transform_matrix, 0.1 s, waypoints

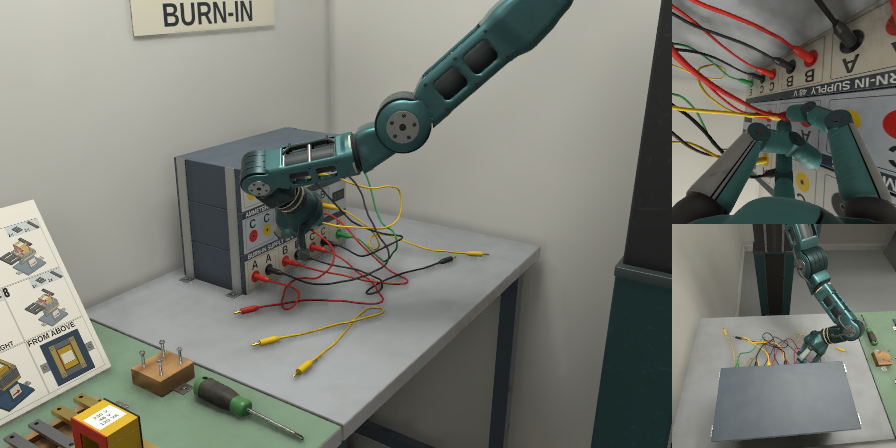R 561 59 973, 49 -64 -59, 87 36 34, 19, tips 0 30 106, 10 6 149, -11 6 150. Base. Camera -256 1079 1441, 55 -77 -34, -82 -58 -1
matrix: 0.006 0.870 0.493 0.561 0.675 0.360 -0.643 0.059 -0.737 0.336 -0.586 0.973; gripper: 0.019; thumb: 0.000 0.030 0.106; index: 0.010 0.006 0.149; middle: -0.011 0.006 0.150
base: 0.000 0.000 0.000

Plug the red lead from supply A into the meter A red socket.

matrix: 0.006 0.870 0.494 0.561 0.677 0.360 -0.642 0.059 -0.736 0.338 -0.587 0.973; thumb: 0.000 0.030 0.107; index: -0.011 -0.006 0.134; middle: 0.010 -0.006 0.134
